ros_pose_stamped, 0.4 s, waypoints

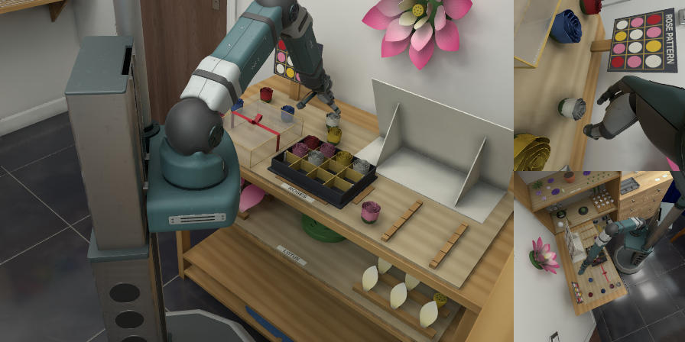R 539 535 97, 65 1 -76, -1 100 0, 32, tips 15 14 124, 15 79 126, 6 43 74. Base. Camera 38 -822 859, 15 79 -59, 99 -15 5
pose: {position: {x: 0.5390, y: 0.5346, z: 0.0969}, orientation: {x: -0.004, y: 0.937, z: 0.003, w: 0.350}}
gripper: {position: 0.0319}
thumb: {thumb_x: 0.0145, thumb_y: 0.0143, thumb_z: 0.1243}
index: {index_x: 0.0154, index_y: 0.0794, index_z: 0.1257}
middle: {middle_x: 0.0062, middle_y: 0.0431, middle_z: 0.0740}
base: {forward: 0.0000, left: 0.0000, turn_left: 0.000}

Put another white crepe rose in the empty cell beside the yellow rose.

pose: {position: {x: 0.5393, y: 0.5383, z: 0.0883}, orientation: {x: -0.003, y: 0.936, z: 0.006, w: 0.351}}
gripper: {position: 0.0321}
thumb: {thumb_x: 0.0147, thumb_y: 0.0139, thumb_z: 0.1243}
index: {index_x: 0.0153, index_y: 0.0793, index_z: 0.1257}
middle: {middle_x: 0.0062, middle_y: 0.0432, middle_z: 0.0741}
